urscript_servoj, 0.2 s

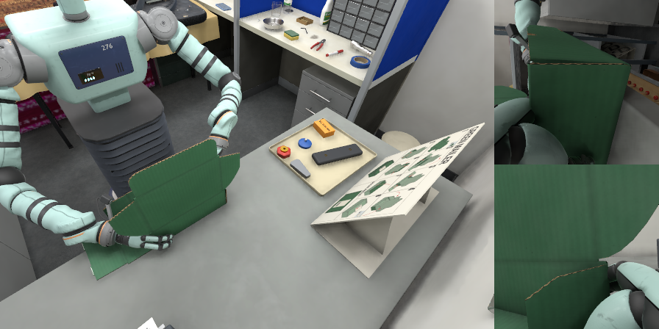R joints 34 34 -26 82 99 -27 8, 597 -103 839, 14 84 -52, 95 4 32, 53, tips 15 7 101, 18 72 105, 3 72 105. L joints 43 39 -34 100 75 -58 -46, 562 93 848, 63 -7 -77, 5 100 -5, 6, tips 12 -35 104, 17 -53 105, 4 -53 103. Torso joints 213. Base. Camera 969 -150 1484, -49 44 -75, 65 76 3
servoj([0.6008, 0.5867, -0.4575, 1.4357, 1.7335, -0.4754, 0.1370]) # right
rq_move(88) # right
set_thumb([0.015, 0.007, 0.101]) # right
set_index([0.018, 0.072, 0.105]) # right
set_middle([0.003, 0.072, 0.105]) # right
servoj([0.7456, 0.6836, -0.5924, 1.7492, 1.3112, -1.0046, -0.8000]) # left
rq_move(237) # left
set_thumb([0.012, -0.035, 0.104]) # left
set_index([0.017, -0.053, 0.105]) # left
set_middle([0.004, -0.053, 0.103]) # left
set_torso([0.213])
set_base([0.000, 0.000, 0.0000])

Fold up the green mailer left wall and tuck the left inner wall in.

servoj([0.5956, 0.5716, -0.4526, 1.4224, 1.7341, -0.4759, 0.0864]) # right
rq_move(68) # right
set_thumb([-0.012, 0.000, 0.096]) # right
set_index([0.018, 0.072, 0.106]) # right
servoj([0.7355, 0.6719, -0.5932, 1.7349, 1.3044, -0.9668, -0.8612]) # left
rq_move(249) # left
set_thumb([0.014, -0.042, 0.096]) # left
set_index([0.017, -0.063, 0.105]) # left
set_middle([0.004, -0.063, 0.104]) # left
set_torso([0.211])
set_base([0.000, 0.000, -0.0002])
